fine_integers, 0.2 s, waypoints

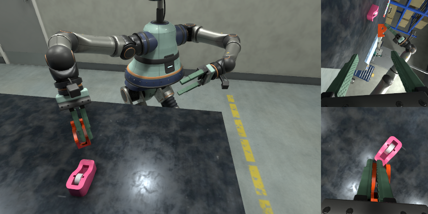R 452 -601 143, 36 -5 -93, -19 -98 -2, 8. L 453 -213 173, -17 -96 -23, 38 -28 88, 72. Camera 890 -677 554, -62 50 -61, 62 78 2
45181,-60116,14342,30548,-2921,5832,832,45308,-21323,17335,18049,2324,-4353,7159

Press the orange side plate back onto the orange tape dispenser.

45917,-65497,13706,28153,-6486,7309,0,45309,-21327,17341,18068,2323,-4330,7159
